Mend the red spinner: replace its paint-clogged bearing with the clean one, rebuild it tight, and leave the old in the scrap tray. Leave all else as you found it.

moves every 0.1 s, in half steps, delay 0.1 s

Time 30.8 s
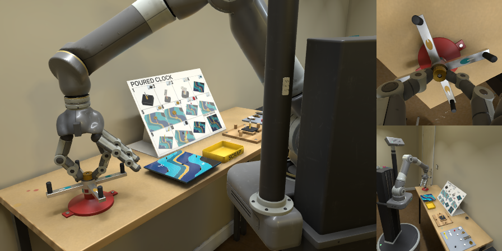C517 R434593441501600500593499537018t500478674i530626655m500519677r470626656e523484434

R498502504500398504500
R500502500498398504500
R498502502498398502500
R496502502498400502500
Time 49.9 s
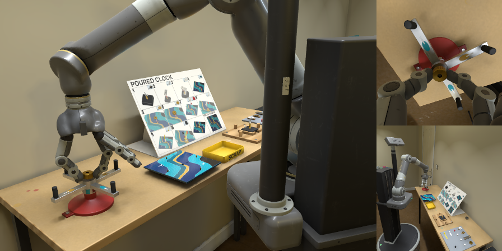C517 R434592441500600500582500557021t500478676i530625657m500522677r470625656e523483431

R498498502500396500500
R498500500500396502500
R496498500500398502500
R496498500500400500500
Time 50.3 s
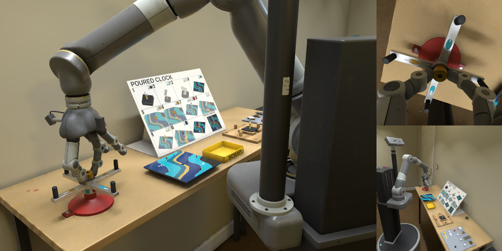C517 R434592441500600500515500599022t500478676i530625657m500523677r470625656e524483436

R496500500500400500500
R496498498498400500500e499500512
R496498498498402500500
R494500496500402500500
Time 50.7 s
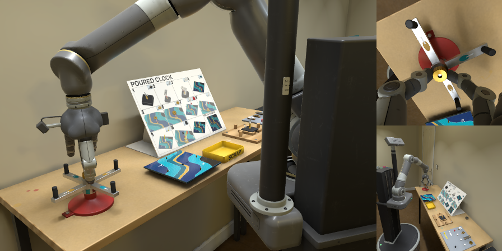C517 R434592441500600500442500581022t500478676i530625657m500523677r470625656e524483439

R496498496500400502500
R496498496498400500500
R496500494498402500500
R496500494500402500500
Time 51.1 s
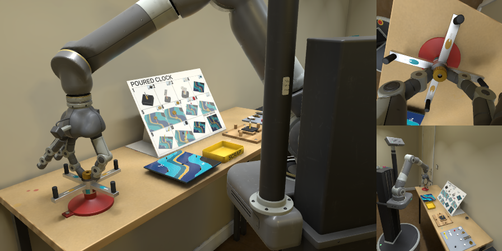C517 R434592442500600500402500518022t500478676i530625657m500522677r470625656e524483443

R499498492500400500500t500499500
R499498492498400500500
R500500494498400500500t500501499
R504500496500402500500t500505498
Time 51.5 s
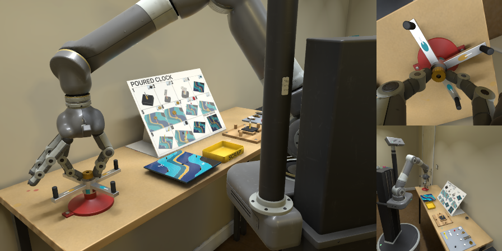C517 R433592441499600500417500444022t500473677i530625657m500519676r470625656e524483448

R504500498500402498500t500509497
R504500498500402498500t500513496
R502500500500402500500e499502512
R502500500500402500500
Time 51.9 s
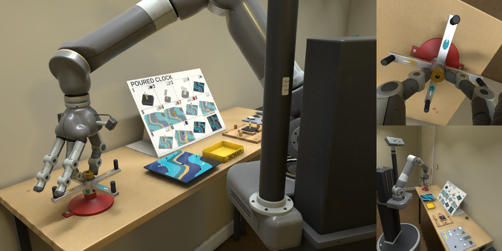C517 R433592441500600500480500402022t500474676i530625657m500519676r470625656e524484452

R502500500500400500500t500504499
R500500500500400500500t500507499
R500500500500402500500t500510498
R498500502500402500500t500514497
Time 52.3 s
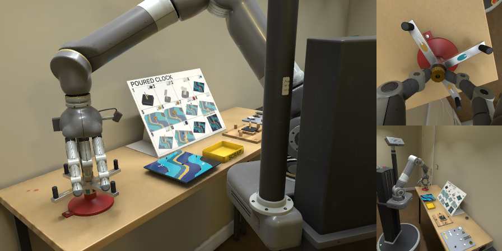C517 R434592441500600500555500416022t500473677i530625657m500519676r470625656e524485456

R498500502500404500500t500517495
R498500500500418500500t500519494
R498500498500440500500
R500500498500466500500
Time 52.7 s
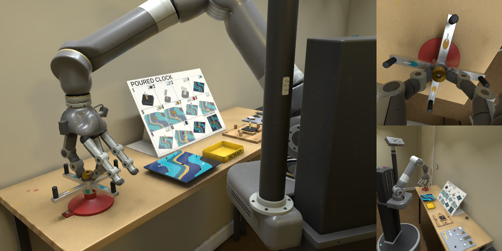C517 R433592441500600500595500468021t500477677i530625657m500521676r470625656e523486460

R500500498
hold
hold
R500500498500502500500t500500499m500490497
R500500498500506500500t500499500m500499500
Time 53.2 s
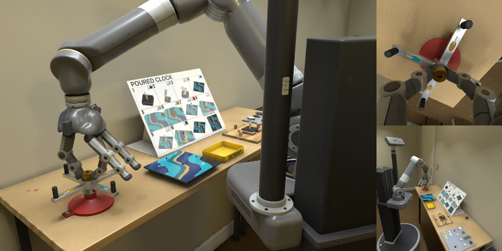C517 R433592441500600500597500478021t500477677i530625657m500522677r470625656e523486461

R500500498500510500500t500499500m500501500
R500500498500516500500t500499500m500503500
R500500500500532500500t500497500m500504500
R500500500500550500500t500491499m500507500
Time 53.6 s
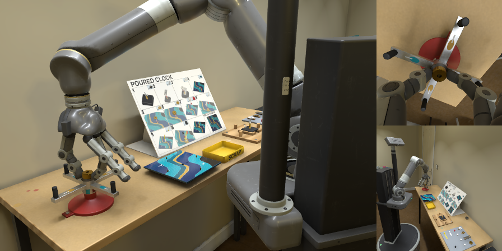C517 R433592441500600500594500467026t500474677i530625657m500524677r470625656e523486460

R500500500500574500500t500489499m500508501
R500498500500594500500t500493499m500505501
R502498500500600500500
R502500500500602500500t500500499
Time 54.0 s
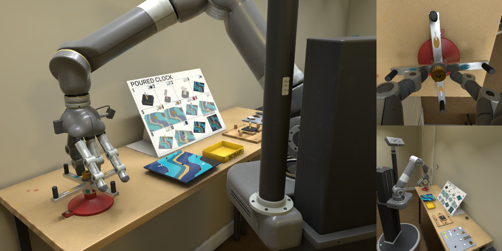C517 R433592441500600500566500425042t500465676i530625657m500531678r470625656e523485457

R500500500500602500500t500501500
R500498500500602500500
R500498500500604500500
R500500502500602500500
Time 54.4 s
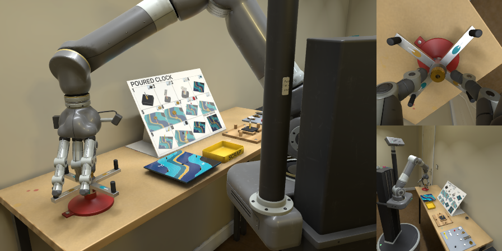C517 R433592441500600500482500402043t500466676i530625657m500532678r470625656e523484451

R500500500500602500500
R502500500500602500500
R502500500502602500500
R500498500500602500500
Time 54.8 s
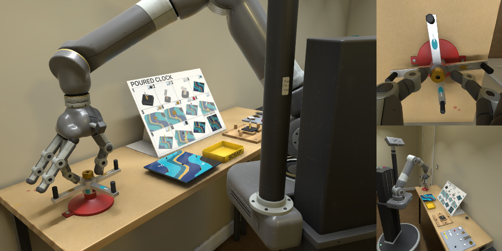C517 R433592441500600500417500445042t500466676i530625657m500532678r470625656e524483447

R500498500500602502500
R502500500500602500500
R502500500500602500500
R500500500500602500500
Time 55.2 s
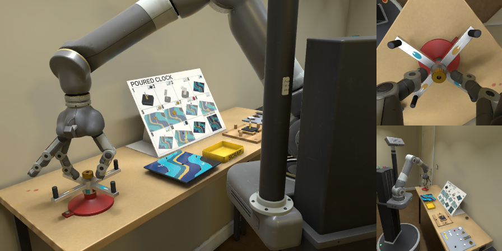C517 R433592441500600500402500521042t500466676i530625657m500532678r470625656e524483443

R500498500500602500500
R500500498500604500500
R500500500500602500500
R500500500500602500500e502500474
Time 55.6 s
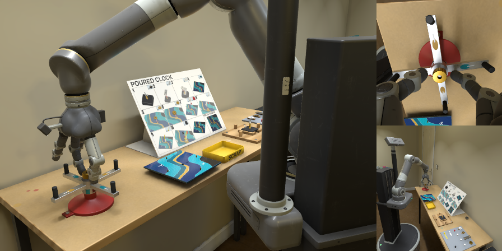C517 R433592441500600500448500585042t500466676i530625657m500532678r470625656e524483440

R500498500500602500500
R500500498500602500500
R500500500502602500500
R502500500500602500500
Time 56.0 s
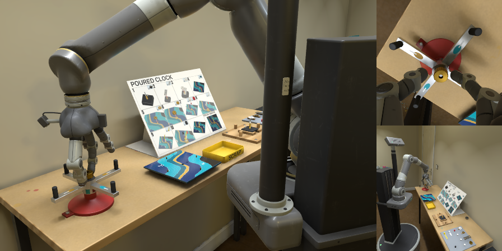C517 R433592441500600500525500597042t500466676i530625657m500532678r470625656e524483434

R500500500500602500500
R500500502500602500500
R500500500502602500500
R502498500502602500500
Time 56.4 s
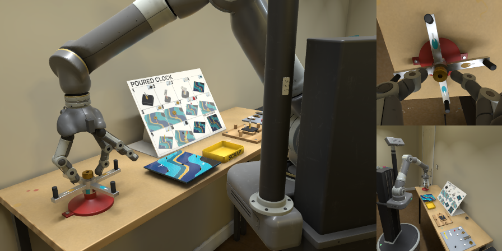C517 R433592441500600500587500549042t500466676i530625657m500532678r470625656e523483430

R500498500500602500500
R500500500500600500500
R500500500500582500500
R500500500500558500500e498506470
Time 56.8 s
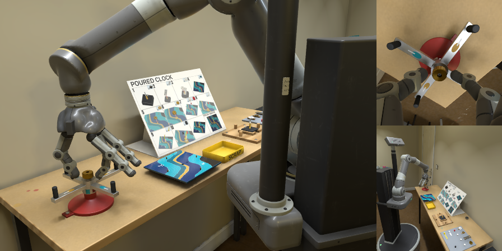C517 R433592441500600500598500482042t500466676i530625657m500532678r470625656e523484427

R500500500500530500500
R500500498
hold
hold
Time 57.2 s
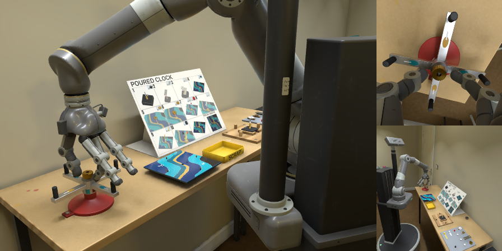C517 R433592441500600500590500456042t500466676i530625657m500532678r470625656e523485423

Rt500504500m500496500
Rt500505500
Rt500505500m500496500
Rt500505500m500496500
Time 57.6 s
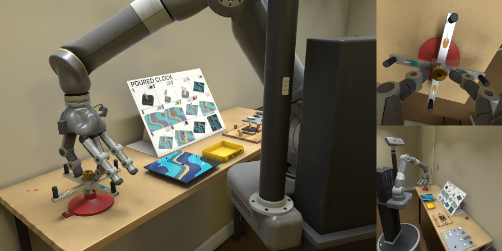C517 R433592441500600500590500456035t500470676i530625657m500528678r470625656e523485423

Rt500505500m500496500
Rt500505500m500496500
Rt500505500m500496500
Rt500501500m500496500
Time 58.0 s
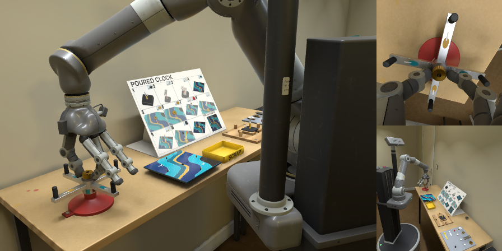C517 R433592441500600500590500457026t500475676i530625657m500524678r470625656e523485423

Rt500499500m500496500
Rt500506498i500498502m500493498r500498502
Rt500512496i500494505m500486495r500493506
Rt500516494i500493506m500480491r500493506
Ri500493506m500480492r500492506
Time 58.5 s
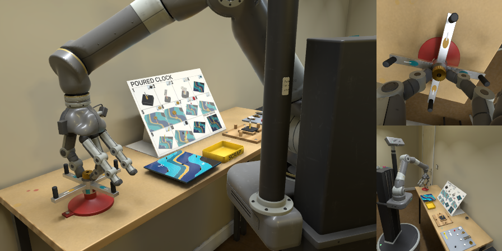C517 R433592441500600500590500457022t500476676i530621660m500521678r470621660e523485423

Rt500515495i500492506m500480492r500492506
Ri500492506r500492506
Ri500492506r500492505
Ri500492505r500492505
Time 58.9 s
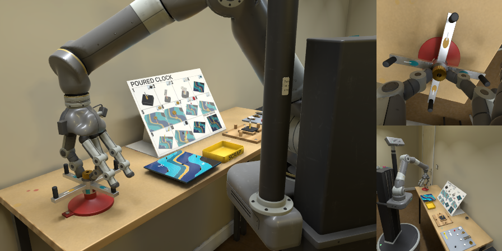C517 R433592441500600500590500457021t500477676i530611668m500521677r470610668e523485423

Ri500503497r500507495
Ri500505496r500509494
Ri500508494r500508494
Ri500508494r500508494
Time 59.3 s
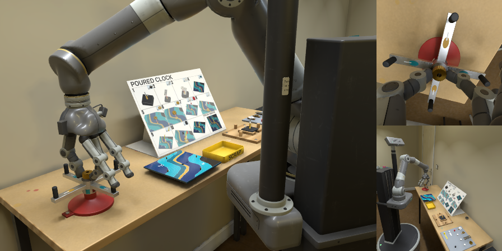C517 R433592441500600500590500457021t500477676i530613666m500521677r470616664e523485423

Ri500508494r500508493
Ri500508493r500508493
Ri500508493r500503497
hold
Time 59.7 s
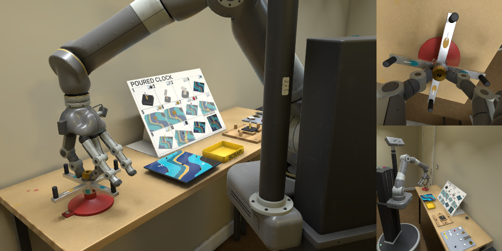C517 R433592441500600500590500457021t500477676i530623658m500521677r470622660e523485423

hold
hold
R502498500500478500500
R502498500500452500500
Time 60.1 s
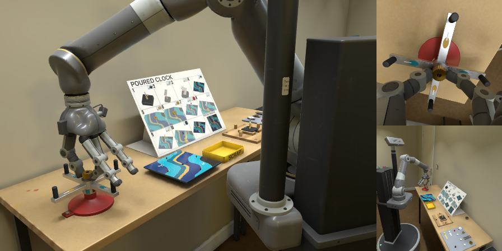C517 R433592441500600500593500463021t500477676i530626655m500521677r470622659e523485423

R502498502500426500500
R500498502500408500500
R500498502500402502500
R500498502500400502500
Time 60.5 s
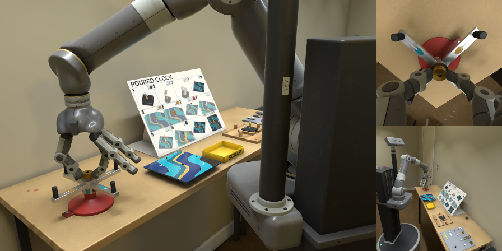C517 R433592441500600500596500528021t500477675i530626655m500522677r470622659e523484428

R500498502500400500500
R498498502500400500500
R498498500500400500500
R496498500500400502500
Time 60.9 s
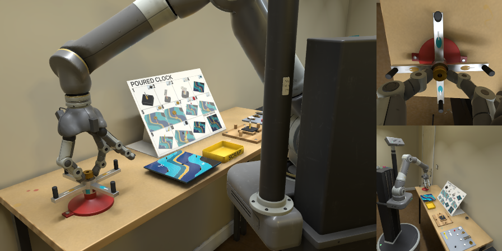C517 R434592441500600500557500582021t500478675i530626655m500522678r470622659e524483432

R496498500500400502500
R496498500500400500500
R494498500500398500500
R494498498498400500500e499500512
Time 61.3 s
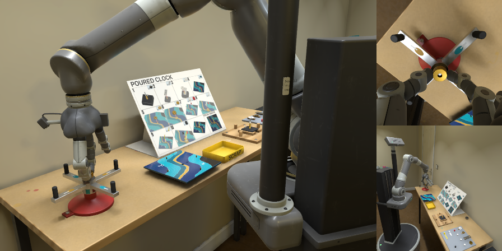C517 R434592441500600501473499596021t500478675i530626655m500522678r470622659e524483437

R496498498498400500500
R494498496500400500500
R494498496500400502500
R496498494498398500500
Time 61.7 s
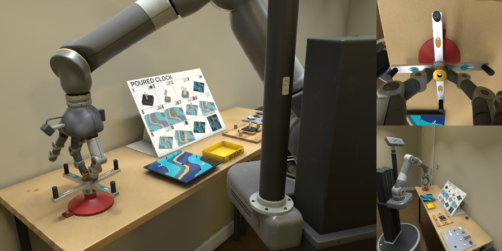C517 R434592442500600501413500549021t500477676i530626655m500522677r470622659e524483441

R496498494498400500500
R497498492500400500500
R499498492500400500500
R499498492498400500500
